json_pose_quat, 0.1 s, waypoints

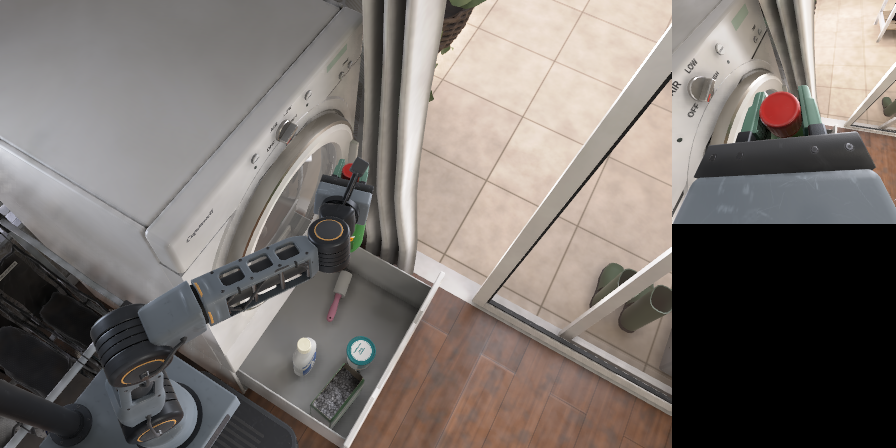R 587 -138 1341, 92 29 -27, 30 -95 -1, 34. Camera 67 -384 2212, 42 22 -88, 52 -85 4
{"arm": {"position": [0.587, -0.138, 1.341], "rotation": [0.096, -0.788, -0.118, -0.596], "gripper": 0.034}}

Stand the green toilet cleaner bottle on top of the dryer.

{"arm": {"position": [0.566, -0.123, 1.394], "rotation": [0.085, -0.788, -0.112, -0.599], "gripper": 0.001}}
